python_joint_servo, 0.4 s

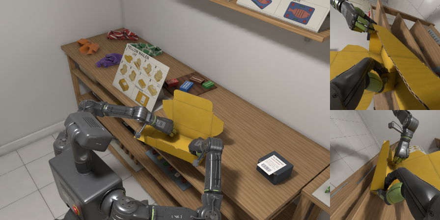R joints 71 38 -48 91 93 -79 -54, 538 -128 905, 34 7 -94, -6 100 5, 10, tips 26 34 122, 21 57 123, 6 59 123, -10 43 56, -22 42 51. L joints 86 44 -81 107 59 -51 -15, 571 106 882, 62 17 -77, -28 96 -2, 0, tips 18 -44 121, 25 -58 125, 6 -53 122, -10 -43 56, -22 -42 51. Torso joints 266. Base. Camera -304 -823 2022, 53 59 -61, 74 -67 0
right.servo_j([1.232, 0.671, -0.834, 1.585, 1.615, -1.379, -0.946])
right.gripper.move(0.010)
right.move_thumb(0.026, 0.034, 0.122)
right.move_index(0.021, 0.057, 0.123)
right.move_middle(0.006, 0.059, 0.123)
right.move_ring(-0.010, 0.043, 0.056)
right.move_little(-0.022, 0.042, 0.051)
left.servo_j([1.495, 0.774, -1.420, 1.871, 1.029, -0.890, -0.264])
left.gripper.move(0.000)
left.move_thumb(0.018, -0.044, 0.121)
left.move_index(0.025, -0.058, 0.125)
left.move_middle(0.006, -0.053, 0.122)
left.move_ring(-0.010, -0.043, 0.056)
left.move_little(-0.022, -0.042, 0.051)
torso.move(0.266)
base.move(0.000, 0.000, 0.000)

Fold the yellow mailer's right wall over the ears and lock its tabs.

right.servo_j([1.246, 0.662, -0.817, 1.508, 1.675, -1.439, -1.067])
right.gripper.move(0.017)
right.move_thumb(0.026, 0.028, 0.122)
right.move_index(0.021, 0.063, 0.123)
right.move_middle(0.006, 0.065, 0.123)
right.move_ring(-0.010, 0.041, 0.056)
right.move_little(-0.021, 0.041, 0.051)
left.servo_j([1.486, 0.768, -1.428, 1.868, 1.037, -0.888, -0.268])
left.move_thumb(0.020, -0.072, 0.104)
left.move_index(0.020, -0.038, 0.116)
left.move_middle(0.005, -0.042, 0.116)
left.move_little(-0.021, -0.041, 0.052)
